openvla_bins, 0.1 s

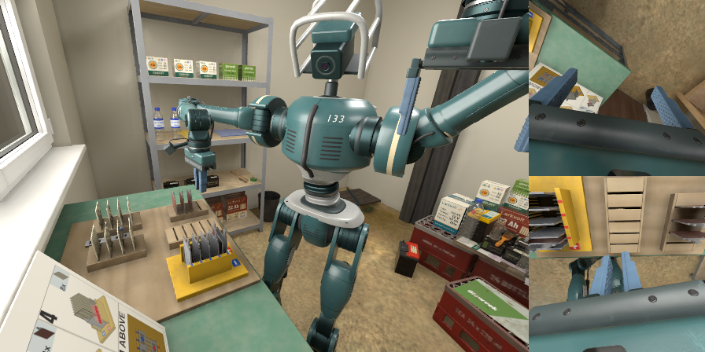R -201 35 747, -6 93 37, -67 -31 68, 15. L 243 -55 295, -5 93 36, 80 25 -54, 110. Base. Camera 1350, 5 -93 -36

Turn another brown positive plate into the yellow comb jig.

122 124 137 126 164 141 36 128 128 128 128 128 128 255 128 128 128
